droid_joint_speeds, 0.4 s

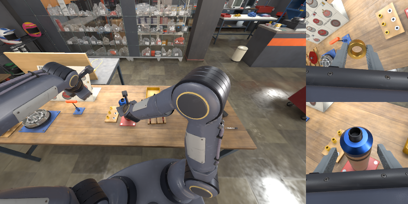R joints -55 36 -17 115 63 -22 126, 493 72 991, 76 27 -59, 34 -94 0, 80. L joints -46 6 -33 100 -42 52 157, 506 251 1129, 56 18 -81, -59 -59 -55, 36. Torso joints 488. Base. Head -12 49. Camera 49 -15 1499, 64 -14 -75, -22 -98 0

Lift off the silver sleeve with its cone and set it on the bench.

[0.23, 0.22, 0.13, -0.19, -0.28, -0.01, 0.20, 0.64, 0.15, -0.41, -0.11, 0.44, -0.82, -0.65, 0.19, 0.76, 0.000, 0.000, 0.000, 0.000, 0.00, 0.00]
